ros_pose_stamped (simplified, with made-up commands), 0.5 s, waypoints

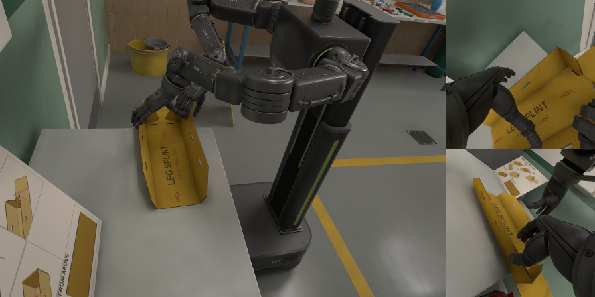R 419 0 881, 21 17 -96, 76 59 27, 35, tips 13 15 104, 17 63 105, 3 63 105, -11 63 102, -23 65 92. L 525 67 913, -17 0 -98, -98 -2 17, 81, tips 11 30 89, 17 -108 94, 4 -110 91, -11 -105 91, -26 -103 73. Base. Camera 607 810 1460, -29 -71 -65, -96 25 15
right_pose: {position: {x: 0.4193, y: 0.0000, z: 0.8805}, orientation: {x: 0.433, y: 0.891, z: 0.124, w: 0.058}}
right_gripper: {position: 0.0353}
right_thumb: {thumb_x: 0.0127, thumb_y: 0.0154, thumb_z: 0.1044}
right_index: {index_x: 0.0173, index_y: 0.0635, index_z: 0.1055}
right_middle: {middle_x: 0.0031, middle_y: 0.0633, middle_z: 0.1050}
right_ring: {ring_x: -0.0109, ring_y: 0.0633, ring_z: 0.1017}
right_little: {little_x: -0.0234, little_y: 0.0649, little_z: 0.0919}
left_pose: {position: {x: 0.5252, y: 0.0674, z: 0.9134}, orientation: {x: 0.712, y: -0.697, z: -0.062, w: 0.061}}
left_gripper: {position: 0.0806}
left_thumb: {thumb_x: 0.0112, thumb_y: 0.0304, thumb_z: 0.0894}
left_index: {index_x: 0.0171, index_y: -0.1076, index_z: 0.0937}
left_middle: {middle_x: 0.0036, middle_y: -0.1104, middle_z: 0.0910}
left_ring: {ring_x: -0.0109, ring_y: -0.1051, ring_z: 0.0911}
left_little: {little_x: -0.0263, little_y: -0.1027, little_z: 0.0730}
base: {forward: 0.0000, left: 0.0000, turn_left: 0.000}

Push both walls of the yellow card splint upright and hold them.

right_pose: {position: {x: 0.4196, y: 0.0006, z: 0.8810}, orientation: {x: 0.433, y: 0.891, z: 0.124, w: 0.058}}
right_gripper: {position: 0.0355}
right_thumb: {thumb_x: 0.0126, thumb_y: 0.0157, thumb_z: 0.1042}
right_index: {index_x: 0.0173, index_y: 0.0641, index_z: 0.1054}
right_middle: {middle_x: 0.0031, middle_y: 0.0630, middle_z: 0.1048}
right_little: {little_x: -0.0233, little_y: 0.0650, little_z: 0.0919}
left_pose: {position: {x: 0.5294, y: 0.0698, z: 0.8911}, orientation: {x: 0.712, y: -0.697, z: -0.062, w: 0.061}}
left_thumb: {thumb_x: 0.0125, thumb_y: 0.0313, thumb_z: 0.0886}
left_index: {index_x: 0.0181, index_y: -0.1101, index_z: 0.0894}
left_middle: {middle_x: 0.0037, middle_y: -0.1110, middle_z: 0.0906}
left_ring: {ring_x: -0.0107, ring_y: -0.1112, ring_z: 0.0874}
left_little: {little_x: -0.0257, little_y: -0.1053, little_z: 0.0700}
